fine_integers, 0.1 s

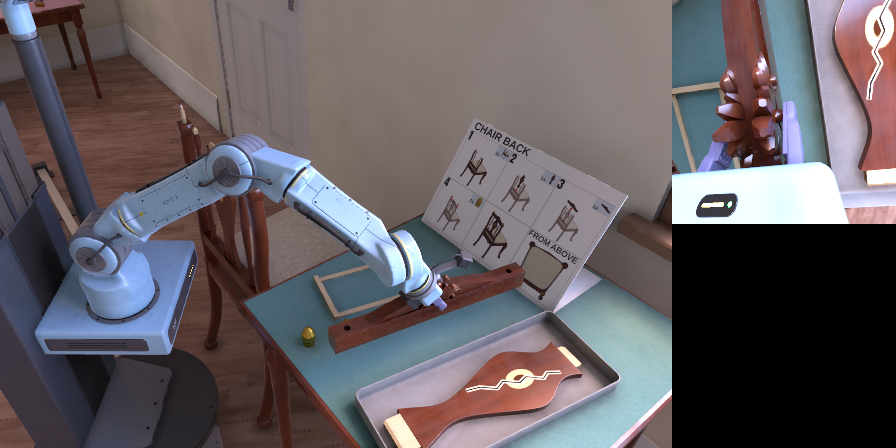R 767 -150 843, 52 24 -82, 43 -90 1, 47. Base. Camera 572 -908 1645, -1 78 -62, 100 1 0
76695,-15020,84309,-28152,-6401,-8816,4701,0,0,0

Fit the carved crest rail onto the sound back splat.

76586,-15029,86915,-28120,-6381,-8793,3768,-5,8,0
